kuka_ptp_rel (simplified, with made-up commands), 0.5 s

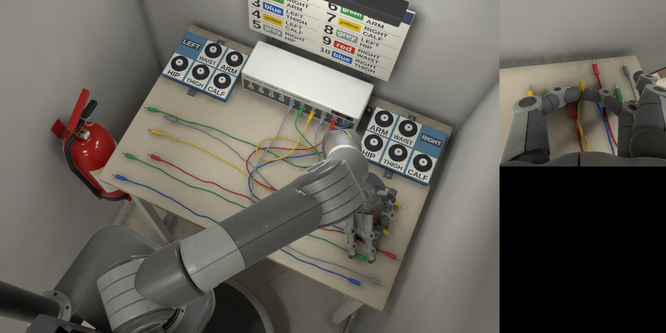R joints 35 74 26 87 115 -82 74, 543 -342 34, -24 -67 -70, -97 17 17, 3, tips 0 -16 160, 30 97 176, 0 10 159, -30 103 173. Torso joints 947. Base. Camera 61 -271 1470, 29 21 -93, 52 -85 -3

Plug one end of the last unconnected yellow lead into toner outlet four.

PTP_REL {A1 6.51, A2 -13.34, A3 8.76, A4 16.23, A5 -8.83, A6 4.40, A7 -16.17}
GRIP(0.0)
SET_thumb({thumb_x 0.0, thumb_y 1.0, thumb_z -0.4})
SET_index({index_x 0.0, index_y -0.9, index_z 0.8})
SET_middle({middle_x 0.0, middle_y -0.8, middle_z 0.1})
SET_ring({ring_x 0.0, ring_y -4.1, ring_z 1.5})
SET_torso({t1 -0.9})
